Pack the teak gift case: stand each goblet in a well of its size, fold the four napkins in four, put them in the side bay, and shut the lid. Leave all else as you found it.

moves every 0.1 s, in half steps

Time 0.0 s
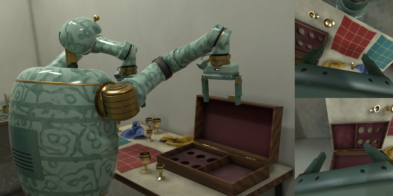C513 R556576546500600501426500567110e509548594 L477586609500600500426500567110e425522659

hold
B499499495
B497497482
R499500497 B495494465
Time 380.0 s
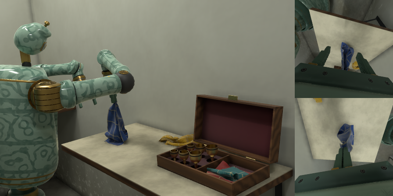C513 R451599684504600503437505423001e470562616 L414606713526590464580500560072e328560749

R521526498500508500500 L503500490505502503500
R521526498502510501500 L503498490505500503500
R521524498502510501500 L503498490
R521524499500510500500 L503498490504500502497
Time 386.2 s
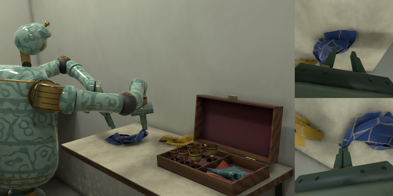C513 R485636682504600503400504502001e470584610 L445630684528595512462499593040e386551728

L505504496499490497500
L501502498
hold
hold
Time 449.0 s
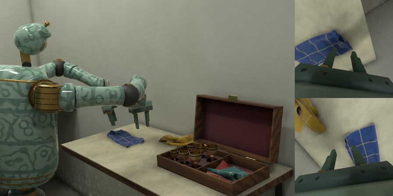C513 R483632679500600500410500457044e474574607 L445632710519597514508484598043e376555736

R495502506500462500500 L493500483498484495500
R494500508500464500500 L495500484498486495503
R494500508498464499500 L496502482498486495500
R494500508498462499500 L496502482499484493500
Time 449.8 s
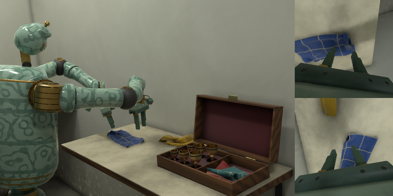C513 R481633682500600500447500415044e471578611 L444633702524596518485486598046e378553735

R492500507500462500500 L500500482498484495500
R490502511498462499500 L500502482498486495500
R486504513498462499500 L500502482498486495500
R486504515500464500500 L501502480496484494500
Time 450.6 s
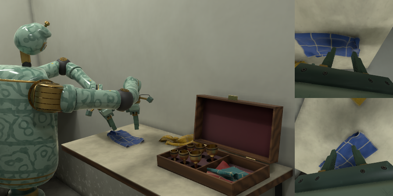C513 R475635688500600500501500400044e467581616 L445634694528594521462491592046e383553730

R484504514500462500500 L506502479496484494500
R481504515500462500500 L506502479496486494500
R482506513500462500500 L508502480496486494500
R484506514500462500500 L510504480498486495500
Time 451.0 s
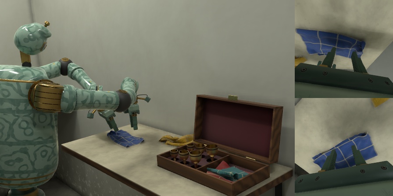C513 R471636692499600500530500404044e464582619 L447635690529593522451495587046e387553727

R479510514500462500500 L512508481498486495500
R475516514498462499500 L514512480496486495500
R476518512498468499500 L514512485496486495500
R477516511500472500500 L515512488497488496500
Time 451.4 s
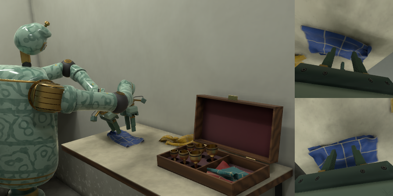C513 R467639694500600499551499414044e461584623 L450637687530593522443498582046e390555724

R483512507502478501500 L513508493499492497500
R489508503500486500500 L507506495498496499500
hold
hold
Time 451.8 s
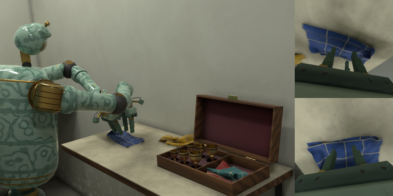C513 R465641695500600499560500420044e459586623 L452639686530593523440500580046e392556722

hold
hold
R500500500 L498502499
R500504500 L498504499
R500508500 L498510499
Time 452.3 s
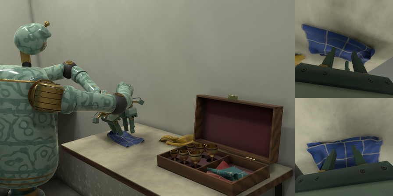C513 R465642695500600499560500420044e459586624 L452640686530593523440500580046e392557722

R500512500501500498500 L500514500
R500514500 L499518502
R500514500 L497520501
R500514500 L497520501
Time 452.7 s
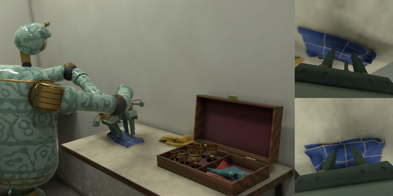C513 R465645695500600500560500420044e459587624 L451644686530593523440500580046e392560722

R500514500 L499516502
R500510500 L499510502498500499500
L498506499
R500500500
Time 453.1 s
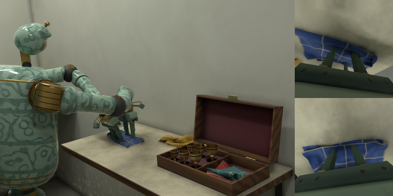C513 R465647696500600500560500420044e458588624 L451646686530593522440500580046e392562723

hold
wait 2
R498502499 L500502500
R498506499 L502506501
R500510500 L502508501
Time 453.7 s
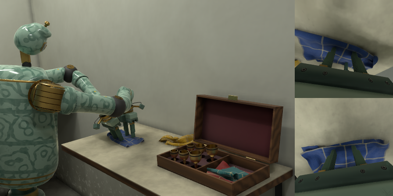C513 R465648695500600500560500420044e458589624 L452647686530593522440500580046e392562722

R500508500 L502506501
R498506499 L502504501
L501504503
R498506499500500500500
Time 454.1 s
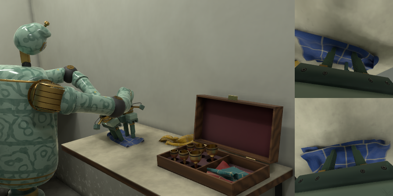C513 R465648696500600500560500420044e457589624 L452647686530593522440500580046e392563722

hold
hold
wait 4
R498504499500500500500 L500506500502500501500
R498504499501500503497 L500504500502500501496
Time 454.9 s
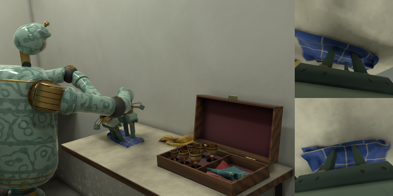C513 R465649696500600501560501420044e458590623 L452647686530593523440500580044e393563722

R500506500
hold
L499506502
hold
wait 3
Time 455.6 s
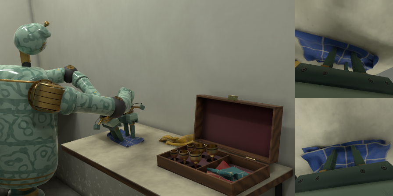C513 R465649696499600501560502420041e458590623 L452647686530593523440500580042e393563722

R501506498498500499496 L499504502500498500496
hold
L499506502
hold
R499504497500500500496 L499506502501500503496
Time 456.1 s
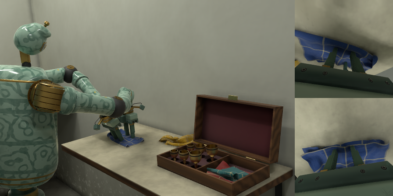C513 R465649696500600501560501420037e458590624 L452647686530593523440500580038e393563722

R499506497
L500504500500500500500
R500506500
hold
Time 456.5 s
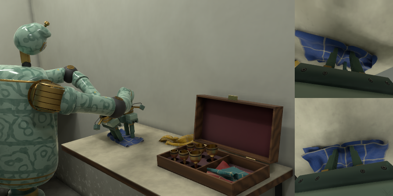C513 R465649696500600501560501420033e458590623 L452647686530593523440500580034e393563722

hold
hold
L499506502
R499506497500500500495 L499506502499500502494
hold
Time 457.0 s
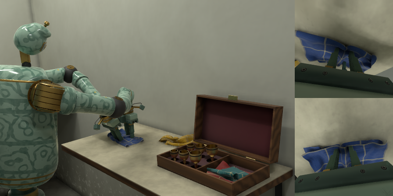C513 R465649696500600502560502420029e458590623 L452647686530593523440500580028e393563722

hold
hold
R500506500498500499495 L500504500502500501495
hold
R501508498500500500495 L499506502500500500495
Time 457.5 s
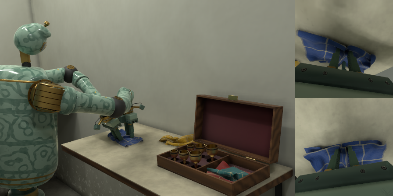C513 R465649696500600501560501420024e458590623 L452647686530593523440499580023e393563722

R501506498
hold
hold
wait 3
R501506498498500499493 L499506502500500500494
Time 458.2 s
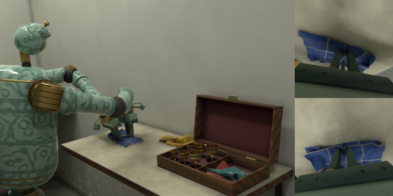C513 R465649696500600502560501420019e458590623 L452647686530593523440500580019e393563722

hold
hold
hold
R500506500500500500494 L500506500501500503494
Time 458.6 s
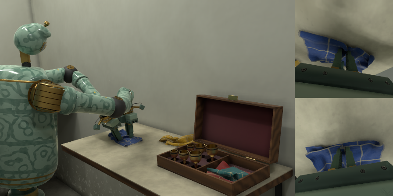C513 R465649696500600501560501420012e458590623 L452647686531592523440500580013e393563722

R500506500500500500494 L500506500501500503494
R499506497499500502495
R501506498499500502495 L499506502500500500495
R501508498
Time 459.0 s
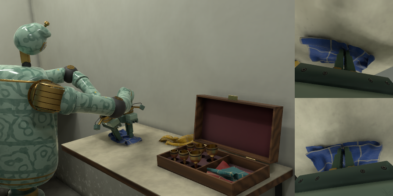C513 R465649696499600501560502420008e458590623 L452647687530592523440499580002e393563722

hold
R501506498
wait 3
R501504498
R501502498498500499510
R500500500498500499505
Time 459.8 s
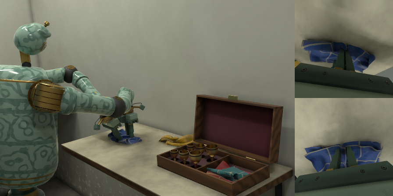C513 R465649696500600501560501420018e458590623 L452647686530592523440499580002e393563722

R496496503500500500503
R495496506
R495498506
R495502504
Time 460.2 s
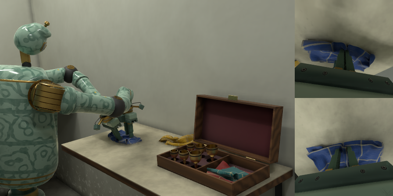C513 R464648697500600501560501420021e457589624 L452647687530592523440499580002e393563722

hold
R500502500
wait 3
R500502500
R500506500
R500510500
hold
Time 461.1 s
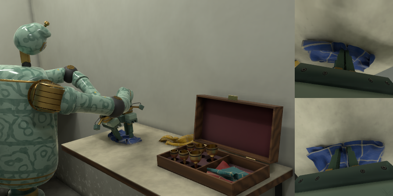C513 R464649697500600501560501420021e457589625 L452647686530592523440499580002e393563722

R500508500
R500506500
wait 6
R500504500
R500500500
R500494500
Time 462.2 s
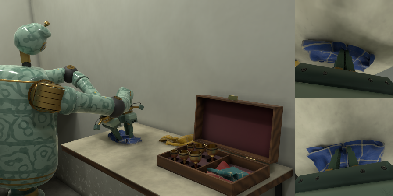C513 R464648697500600501560501420021e457589625 L452647687530592523440499580002e393563722

R500490500500500500509
R498492504
R495500504
R495504504
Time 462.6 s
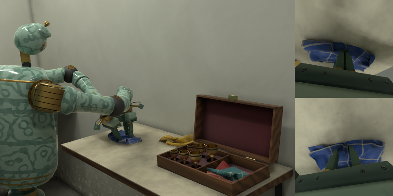C513 R464648697500600501560501420030e457589625 L452647687530592523440499580002e393563722

R499506502
hold
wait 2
R500502500
R500506500
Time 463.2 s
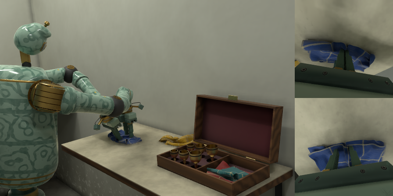C513 R464648698500600501560501420030e456589625 L452647687530592523440499580002e393563722

R498508499
R498510499
R500508500
hold
R500506500500500500497
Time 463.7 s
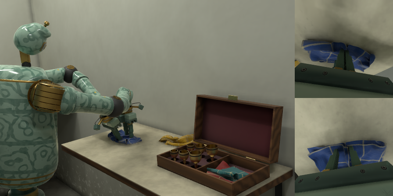C513 R464649698500600501560501420030e456589625 L452647686530592523440499580002e393563722

R500506500500500500490
hold
R500506500498500499509
hold
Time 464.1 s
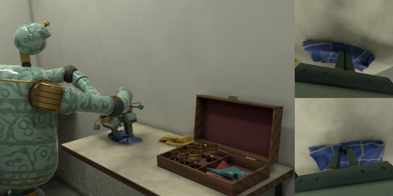C513 R464649698500600501560501420020e456589626 L452647686530592523440499580002e393563722

R501506498500500500500
hold
hold
hold
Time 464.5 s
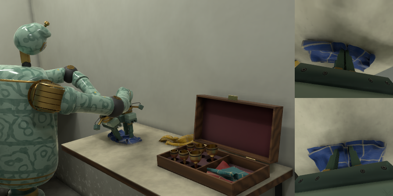C513 R464649698500600501560501420029e456589625 L452647687530592523440499580002e393563722

hold
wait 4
R500506500500500500495
hold
hold
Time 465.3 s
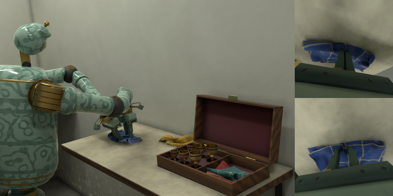C513 R464649698500600502560502420024e456589625 L452647686530592523440499580002e393563722

hold
R499506497498500499496
hold
hold
R500506500
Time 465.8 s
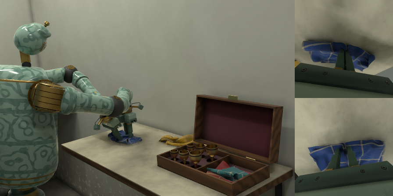C513 R464649698500600501560501420020e456589625 L452647686530592523440499580002e393563722

R500506500500500500496
hold
hold
hold
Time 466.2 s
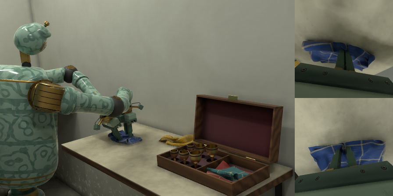C513 R463649698500600502560501420017e456589625 L452647687530592523440499580002e393563722

R501506498500500500496
hold
hold
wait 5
R501506498499500502493
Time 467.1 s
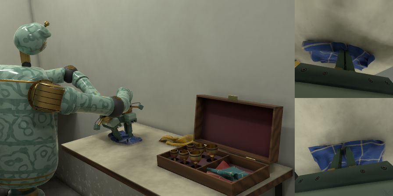C513 R464649698500600502560501420013e456589625 L452647687530592523440499580002e393563722

R501506498499500502493
R500506500498502499494
hold
R498506499500500500500
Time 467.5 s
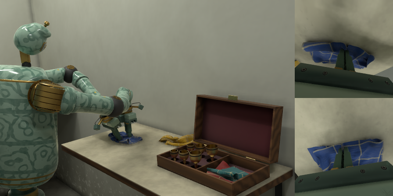C513 R464649698500600501560501420003e456589626 L452647687530592523440499580002e393563722

hold
R500506500
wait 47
R500502500 L500504500
R500500500 L500500500
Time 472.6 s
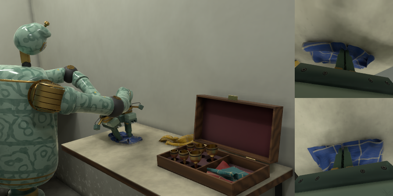C513 R464649698500600501560501420003e456589625 L452647686530592523440499580002e393563722

R500494500 L500494500
R499488497 L498488499
R499482497 L498482499
R499478497 L500478500
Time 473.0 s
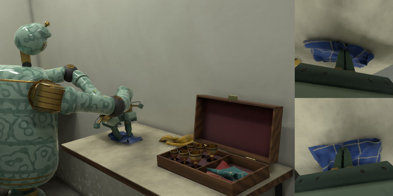C513 R464647697500600501560501420003e457589625 L452645686530593523440499580002e393561722

R500478500 L500478500
R500478500 L498478499
R499478497 L498478499
R499478497 L500480500
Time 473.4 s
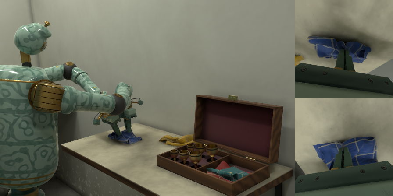C513 R464642697500600501560501420003e458587625 L452641687530593523440499580002e392558722

R501480498 L500482500
R500484500 L500482500
R500488500 L498486499
R498492499 L498492499
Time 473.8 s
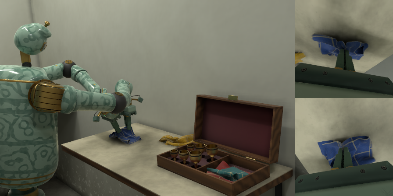C513 R464638697500600501560501420003e459585625 L452637687530593523440499580002e392556723

hold
hold
hold
R500494500 L498494499
R498488499 L498488499
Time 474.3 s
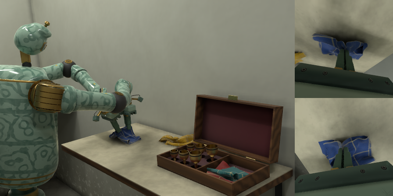C513 R464638697500600501560501420003e459585625 L452636687530593523440499580002e391555723

R498478499 L500478500
R501470498 L500470500
R501460498 L499462497
R498456499 L499456497
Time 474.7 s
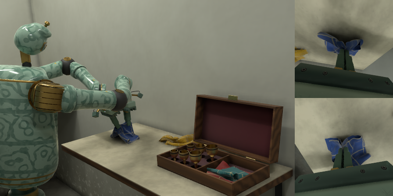C513 R464632697500600501560501420003e460582624 L452631687530593523440499580002e390551723

R498454499 L500452500
R498454499 L500454500
R501456498500502500500 L498456499
R502456496500506500500 L498456499500504500500
